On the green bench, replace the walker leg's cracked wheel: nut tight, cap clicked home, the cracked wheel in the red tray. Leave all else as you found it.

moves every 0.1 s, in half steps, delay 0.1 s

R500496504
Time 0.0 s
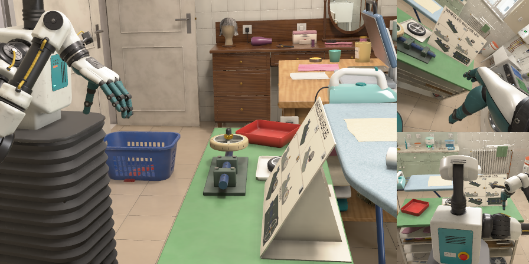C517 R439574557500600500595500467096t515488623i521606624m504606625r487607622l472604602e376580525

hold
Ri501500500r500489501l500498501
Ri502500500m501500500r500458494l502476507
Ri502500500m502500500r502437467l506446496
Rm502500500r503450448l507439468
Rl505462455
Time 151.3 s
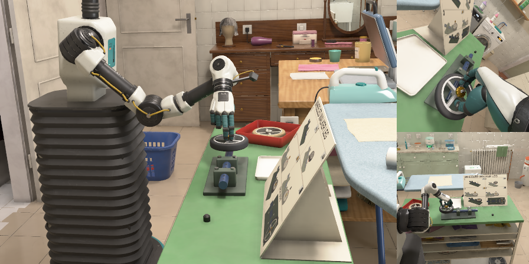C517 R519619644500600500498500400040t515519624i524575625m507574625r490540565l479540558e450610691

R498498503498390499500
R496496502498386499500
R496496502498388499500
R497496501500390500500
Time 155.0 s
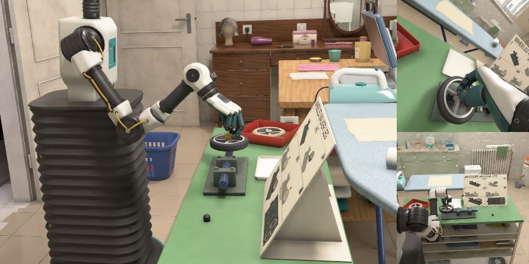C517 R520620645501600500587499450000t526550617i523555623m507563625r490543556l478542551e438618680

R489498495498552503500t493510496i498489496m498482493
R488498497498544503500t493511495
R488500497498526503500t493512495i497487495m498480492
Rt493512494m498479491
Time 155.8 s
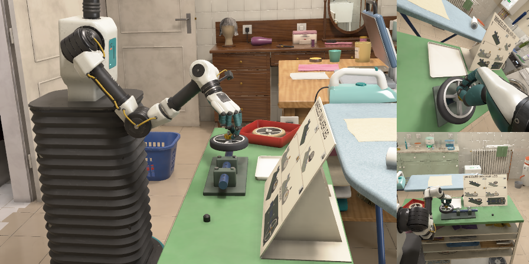C517 R520619645502600500565498424000t526551618i523555624m507563627r490543556l478542551e442617686

Rt492497500i500498498m499491495r500499502l501499503
Rt489478505i501512501m500504498r500498506l501497504
Rt488469506i502518501m501511499r500498509l501498507
Rt486465507i501518501m500511499
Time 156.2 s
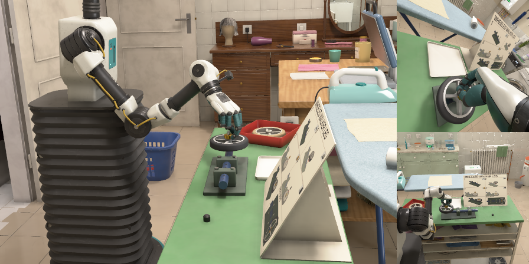C517 R520619644502600499565498424000t527549617i524561625m506565625r490541560l479540554e442617686

Rt484462506i499509500m500508500r500499505
Rt483468502m500502500r500500502l500500502
Rt496494500r500500501
Rt502506500
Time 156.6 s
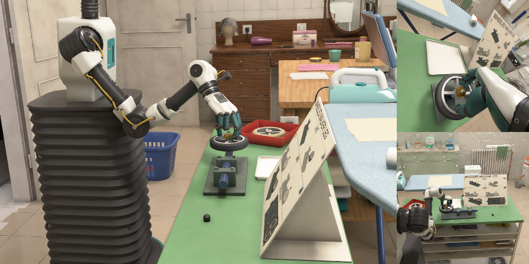C517 R518620644501600499564499423051t510509624i523574625m506574625r490541566l478539559e441617686

Rt504510500
Rt503507500
hold
hold
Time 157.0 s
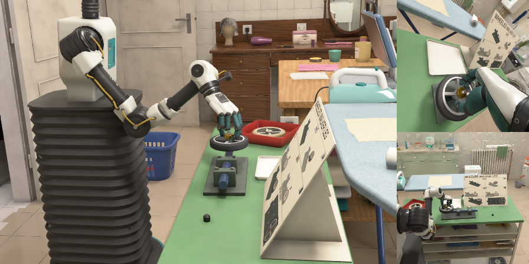C517 R518620644500600499565499424040t514519624i523574625m506574625r490541566l478539560e441617686

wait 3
R497496501
hold
hold
R498496503
R498496503500498500500
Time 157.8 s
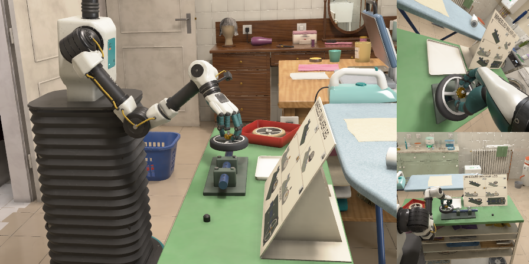C517 R518620644500600499565499424040t514519624i523574625m506574625r490541566l478539560e441617686

R498496503500478500500
R497496501500452500500
R497496501500438500500
R497496501500436500500t501502500i500497500m500497500
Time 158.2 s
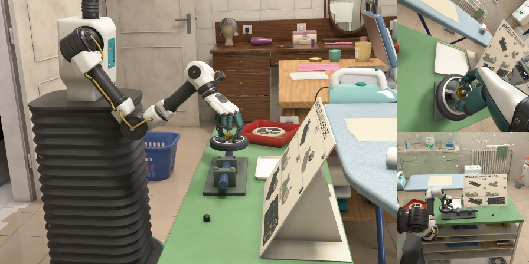C517 R518620644500600499580500440040t514519624i523574625m506574625r490541566l478539560e439618683

R498496503500454500500t501504500i500496500m500495500
Ri500496500
Rt500503500i500496500m500495500
Rt500503500i500496500m500495500
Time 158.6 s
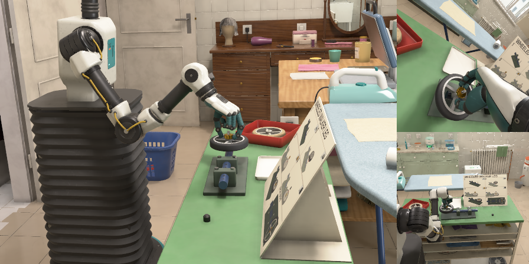C517 R518620644500600499593500463031t515523624i523570625m506569625r490541566l478539560e436619675

Rt500503500i500496500m500495500
Rt500503500i500496500m500501500
Rt500503500i500496500
Rt500503500i500496500
Rt500504500i500501500
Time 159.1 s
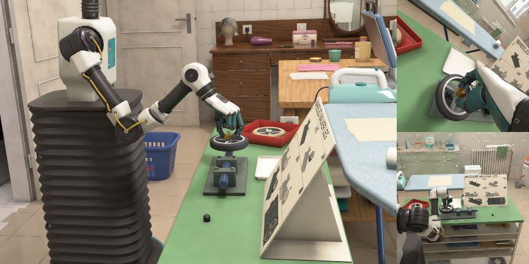C517 R518620644500600499593500463025t515527624i524565626m506569625r490541566l478539560e436619674

Rt500499500i500499500m500499500
Rt500508498i499494498m500495498r500500499l501500499
Rt501520494i499487496m499489496r500500497l501500497
Rt502524492i498487496m499488496
Rt502520494i499489497m500491497r500500497l500500497
R499496502500514500500i498489497m500491497r500500497l500500498
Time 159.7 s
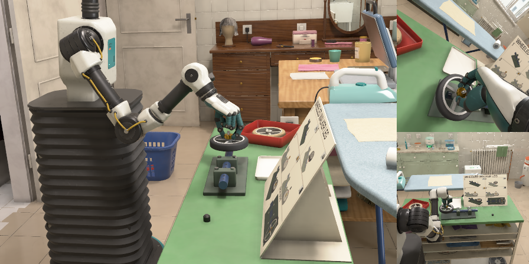C517 R518620644500600499593500463021t515529624i524564625m506566625r490540563l479539557e436619674

R499496502500532500500r500500497l500500498
R499496502500542500500r500500497l501501498
R499496502500544500500t503522492i498489496m500490496r500500497l501501498
R499496502498546499500t506524491i498487496m500488496l500501498
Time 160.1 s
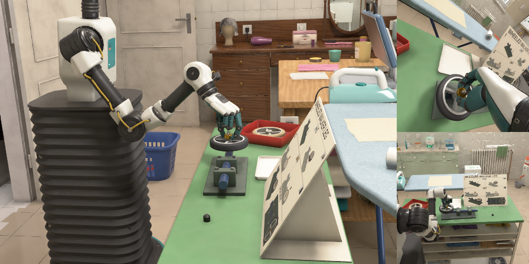C517 R518620645500600500580500439020t511530624i524563625m506567625r490540560l479540554e439618682

R497496501498544499500t508527490i498486496m499486495r500501497l500500498
R497496501500530500500t510528489i497486495m499485494l500501498
Rt512528489
Rt514528489r499501499l500501499
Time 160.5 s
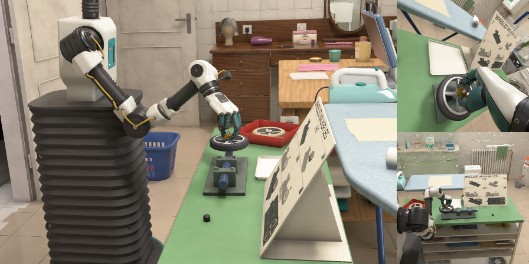C517 R519620645501600500565500424019t508530623i524561625m506567625r491541557l479541551e441617686

hold
Rt512525491i497489496m499487495
Rt499510497i499496499m500494498
Rt492498500i500501500m500501500r501499500
